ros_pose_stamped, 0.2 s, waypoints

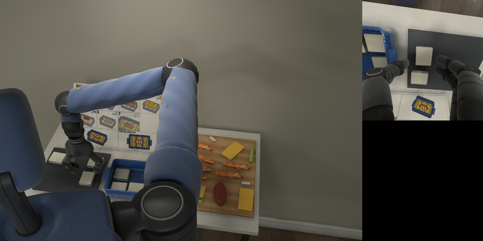R 739 -39 88, 1 1 -100, 40 92 1, 66, tips 0 -45 177, 15 43 178, -15 43 178. Camera -334 -163 1332, 69 -19 -70, -28 -96 -2
pose: {position: {x: 0.7392, y: -0.0391, z: 0.0883}, orientation: {x: 0.202, y: 0.979, z: 0.007, w: 0.001}}
gripper: {position: 0.0659}
thumb: {thumb_x: 0.0000, thumb_y: -0.0449, thumb_z: 0.1765}
index: {index_x: 0.0152, index_y: 0.0435, index_z: 0.1780}
middle: {middle_x: -0.0152, middle_y: 0.0435, middle_z: 0.1781}

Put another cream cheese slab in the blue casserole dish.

pose: {position: {x: 0.7404, y: -0.0337, z: 0.0817}, orientation: {x: 0.202, y: 0.979, z: -0.001, w: -0.001}}
gripper: {position: 0.0664}
thumb: {thumb_x: 0.0000, thumb_y: -0.0452, thumb_z: 0.1765}
index: {index_x: 0.0152, index_y: 0.0438, index_z: 0.1781}
middle: {middle_x: -0.0152, middle_y: 0.0439, middle_z: 0.1781}
